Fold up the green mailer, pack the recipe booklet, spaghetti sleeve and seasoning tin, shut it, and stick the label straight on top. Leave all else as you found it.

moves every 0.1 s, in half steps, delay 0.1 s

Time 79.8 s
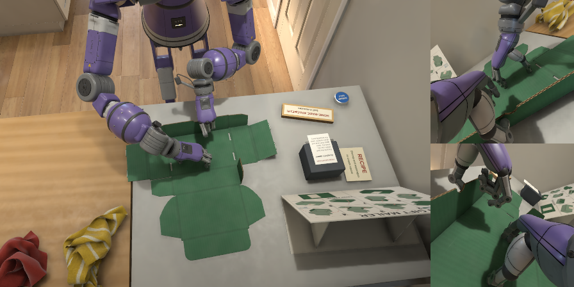C563 R476753361501600499599499511076t516501624i521592625m504592625r487592622e398704404 L487744388502599488482512598030t515484607i516422608m506456575r490460566e529729469

L565506442t498500499
Rt495510501m500504503 L550518441
L531530452
L521534458t499500499
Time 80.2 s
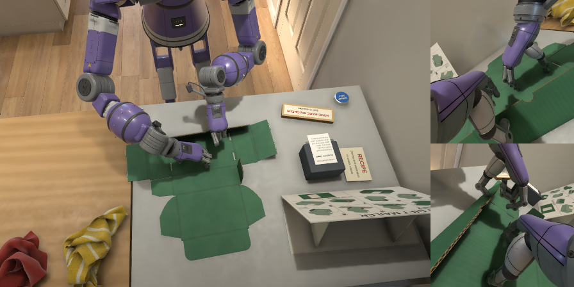C563 R476753361501600499599499511076t516501625i522591625m504592625r487592622e398704404 L498745378502599488483512598030t515485607i516422608m506456575r490460566e534727464

Rt495511500i499501500m501505502 L514524474
L510516486t500499499
L504500507
L500486526t500498498e511500517
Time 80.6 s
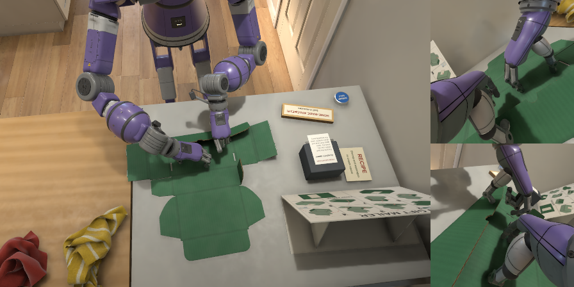C563 R476753361501600498599499510075t515502625i521591625m503593626r487592622e398704404 L499747375502599489483511598032t515486607i516422608m506456575r490460566e534727463

Rm502504501 L496480545
L494484556
L494498556
Rm502503502 L500502552503502501500t500501499
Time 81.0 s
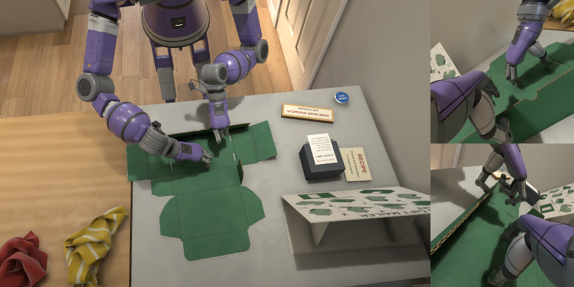C563 R476753361501600498599499510075t516502624i521592625m504593625r487592622e398704404 L498743384502599488483512598029t515483606i516422608m506456575r490460566e535728468

Rt494510500 L516476540506512501500
L534446528510524501500t501502500
L556442514512530500500
L573454506512530500500e586454493
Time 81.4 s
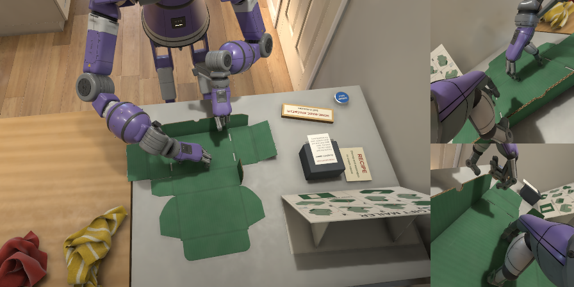C563 R476753360501600498599499510076t516501624i521592625m504593625r487592622e398704404 L502735394500600492494508599029t516483607i516422608m506456575r490460566e545724472

Rt493511500 L587464501512530500500t500501500
L584468498512528500500
Rm502502502 L554480496508516502500
L521494496504506502500
